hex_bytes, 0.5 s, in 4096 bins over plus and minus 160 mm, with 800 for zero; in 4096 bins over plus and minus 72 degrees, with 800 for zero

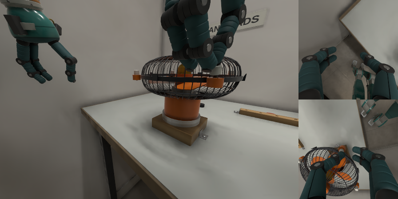R 73 -19 133, 14 99 10, -85 17 -50, 17, tips 0 -16 143, 12 18 147, -12 17 146. L -266 15 295, -3 96 27, 100 2 1, 58, tips 0 38 146, 12 -37 147, -12 -37 146. Base. Head 15 16. Camera 165, 0 27 96, 100 0 0

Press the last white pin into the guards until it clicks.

80080A83C800800800CF08007CB822800800800800800800800800800800800800891800800800800800800800800800800800800800800
